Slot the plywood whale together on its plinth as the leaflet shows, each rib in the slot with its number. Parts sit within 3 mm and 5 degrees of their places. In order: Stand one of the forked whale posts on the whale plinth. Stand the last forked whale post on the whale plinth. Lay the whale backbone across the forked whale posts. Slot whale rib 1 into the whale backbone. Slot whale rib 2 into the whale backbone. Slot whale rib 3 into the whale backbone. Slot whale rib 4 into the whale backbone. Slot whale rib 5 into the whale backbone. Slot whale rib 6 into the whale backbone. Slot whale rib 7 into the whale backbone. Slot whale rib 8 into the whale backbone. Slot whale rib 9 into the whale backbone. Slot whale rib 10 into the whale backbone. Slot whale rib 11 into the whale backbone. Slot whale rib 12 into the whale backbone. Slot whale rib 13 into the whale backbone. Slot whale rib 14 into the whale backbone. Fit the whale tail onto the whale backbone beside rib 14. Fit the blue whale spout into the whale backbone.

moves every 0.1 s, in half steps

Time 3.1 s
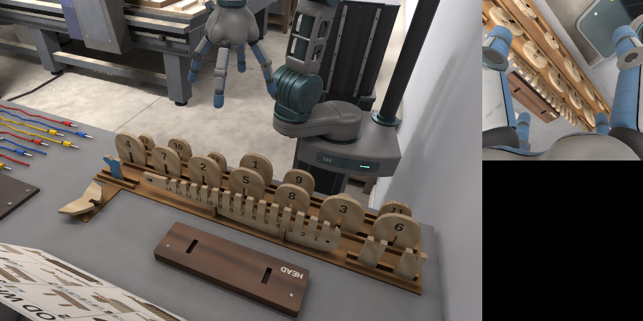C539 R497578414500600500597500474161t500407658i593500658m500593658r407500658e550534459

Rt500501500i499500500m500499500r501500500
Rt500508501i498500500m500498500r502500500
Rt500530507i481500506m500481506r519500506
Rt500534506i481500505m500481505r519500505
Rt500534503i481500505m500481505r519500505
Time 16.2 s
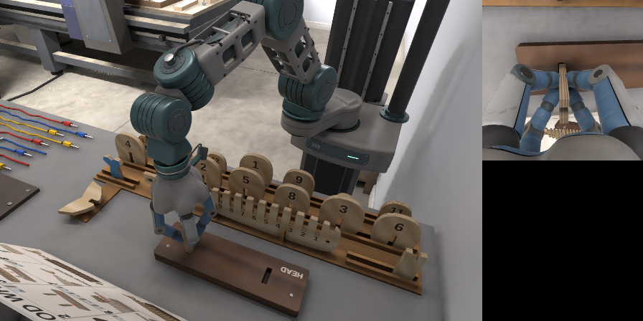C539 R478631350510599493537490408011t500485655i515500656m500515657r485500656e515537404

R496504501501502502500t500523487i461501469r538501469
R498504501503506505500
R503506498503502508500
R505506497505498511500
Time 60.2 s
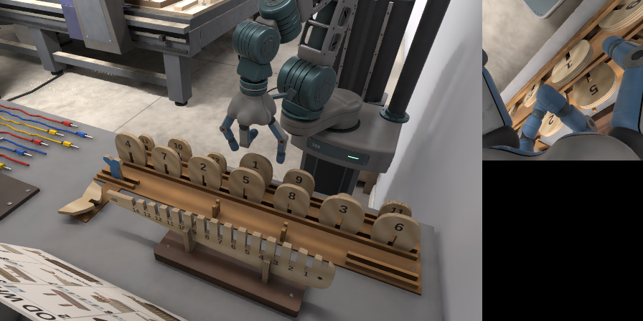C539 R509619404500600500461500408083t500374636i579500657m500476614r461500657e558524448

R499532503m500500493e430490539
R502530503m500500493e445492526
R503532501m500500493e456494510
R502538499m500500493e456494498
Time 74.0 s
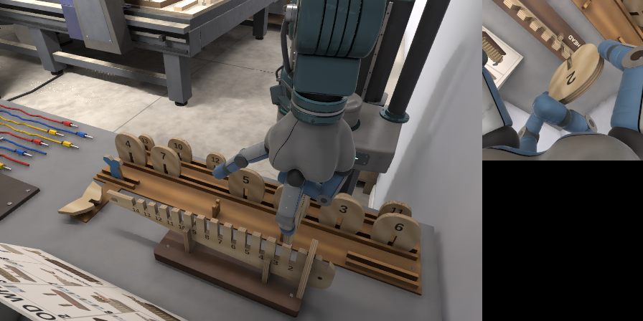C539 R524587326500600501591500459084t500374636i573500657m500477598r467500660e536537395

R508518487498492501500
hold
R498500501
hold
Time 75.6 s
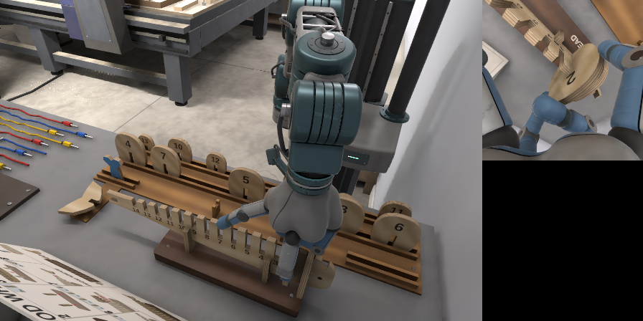C539 R525612324500600498592499461084t500374636i573500657m500477598r467500660e534540397

R500540500
R500524500
hold
hold
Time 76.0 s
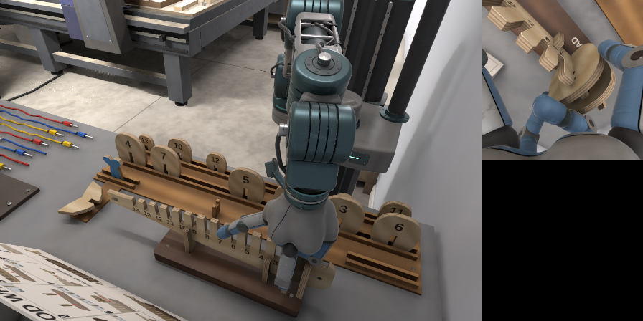C539 R525618324500600498592499461084t500374636i573500657m500477598r467500660e533541397

hold
Ri507500500r492500500
Ri508500500r489500500
Ri508500500r489500500
Ri504500500r496500499
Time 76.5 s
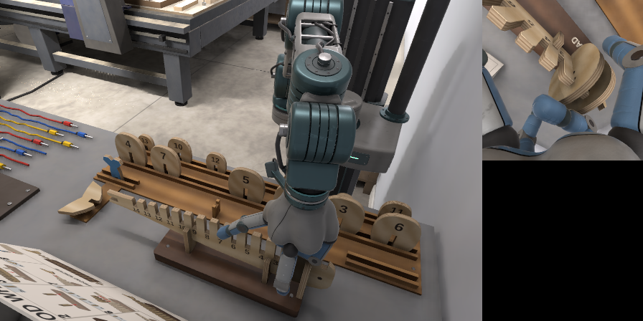C539 R525618324500600498592499461084t500374636i580500658m500477598r457500660e534541397

Ri500500499r502500498
Ri498500500r504500498
hold
hold
hold
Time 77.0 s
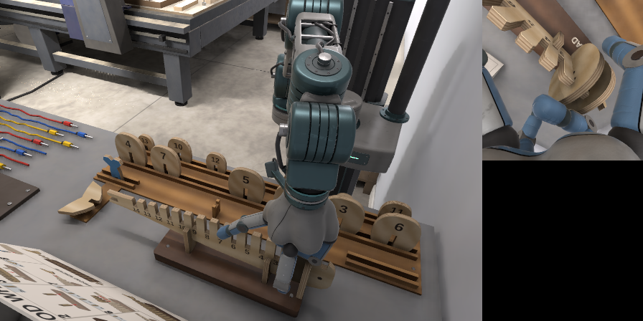C539 R525618324500600498592499461084t500374636i579500657m500477598r461500658e534541397

R500478500
R501452502500502500500
R508424512500510500500
R515416523500522500500
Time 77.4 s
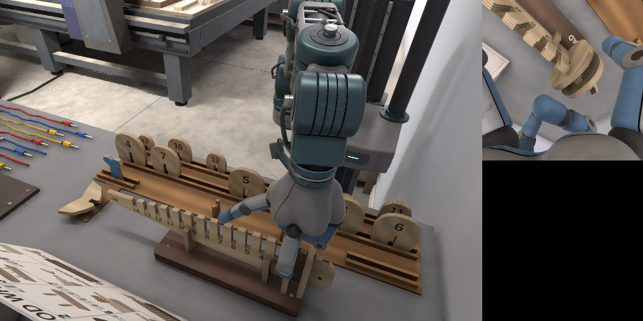C539 R526607326500600497590499457084t500374636i578500658m500477598r461500658e534538398

R529444541502542499500e509474539
R539484556502558499500e510476551
R543508563502566499500
R544514564502568499500
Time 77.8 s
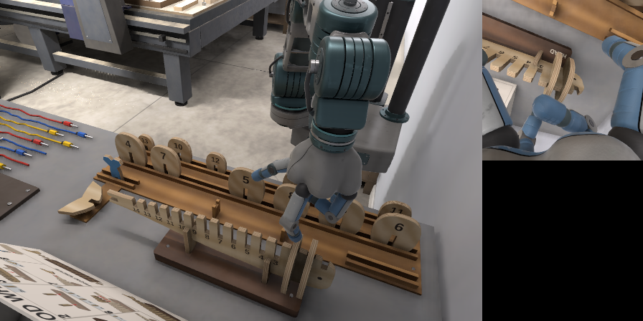C539 R534603337499600498564499424084t500374636i578500658m500477598r461500658e537532409

R544516564503566498500
R543516565502566496500
R543516565501566497500
R544516564502566499500
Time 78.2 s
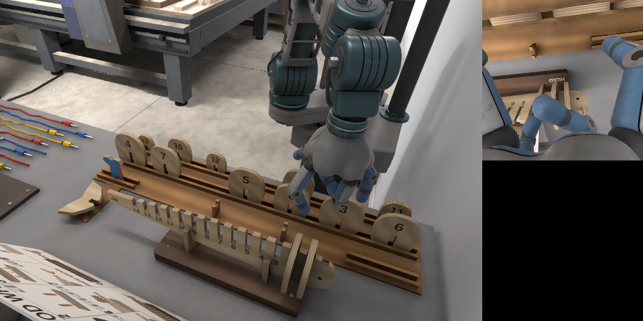C539 R542606349500600498527498404084t500374636i578500658m500477598r461500658e539527421

R544516564503566498500
R543516563503566498500
R539514560502564499500
R538516554502556499500
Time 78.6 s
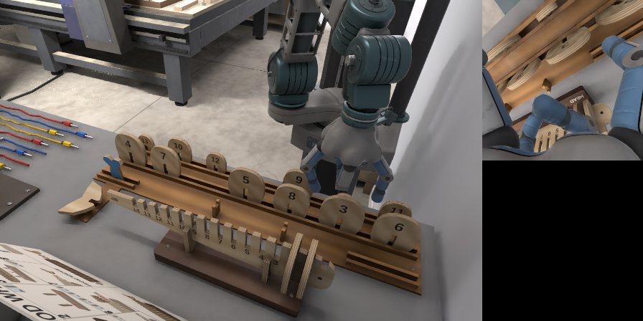C539 R552610363499600499474499403084t500374636i578500658m500477598r461500658e541524431

R525524539502538499500
R513532520502520499500
R504524507
hold
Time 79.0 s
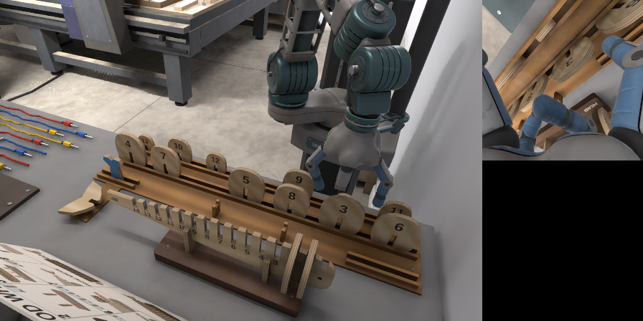C539 R555615367499600500461500408084t500374636i578500658m500477598r461500658e541524433

R500500500499500498500
hold
hold
R502516499
